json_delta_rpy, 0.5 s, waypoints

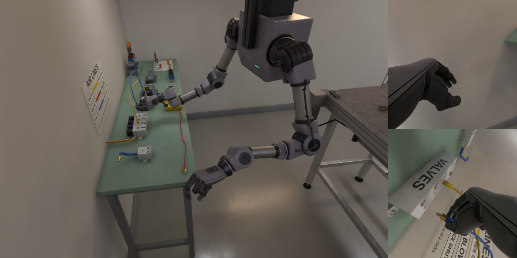R 612 -433 121, 85 -49 -18, 49 87 -3, 8, tips 15 33 124, 21 56 125, 5 56 125, -12 43 55, -28 40 51. L 504 409 202, 53 28 -80, -85 12 -52, 30, tips 15 -24 124, 22 -70 126, 5 -70 125, -11 -40 66, -27 -38 59. Base. Camera 647 912 904, -23 -76 -60, -95 31 -4

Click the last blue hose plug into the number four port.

{"right": {"position": {"x": -0.5, "y": -0.8, "z": -21.1}, "rotation": {"roll": 0.2, "pitch": -0.1, "yaw": 0.0}, "grip": 0.00, "thumb": {"thumb_x": 2.2, "thumb_y": 14.9, "thumb_z": -4.8}, "index": {"index_x": -1.0, "index_y": -8.2, "index_z": -2.5}, "middle": {"middle_x": 0.0, "middle_y": -8.3, "middle_z": -4.3}, "ring": {"ring_x": 0.2, "ring_y": -0.8, "ring_z": 0.7}, "little": {"little_x": 0.3, "little_y": -0.3, "little_z": 0.1}}, "left": {"thumb": {"thumb_x": 0.7, "thumb_y": 0.2, "thumb_z": 0.7}, "index": {"index_x": -0.5, "index_y": -0.1, "index_z": 0.0}, "middle": {"middle_x": 0.0, "middle_y": 0.7, "middle_z": -0.1}, "ring": {"ring_x": -0.2, "ring_y": 0.0, "ring_z": 0.1}, "little": {"little_x": -0.2, "little_y": -0.4, "little_z": 0.5}}, "base": {"forward": 0.0, "left": -0.1, "turn_left": 0.0}}
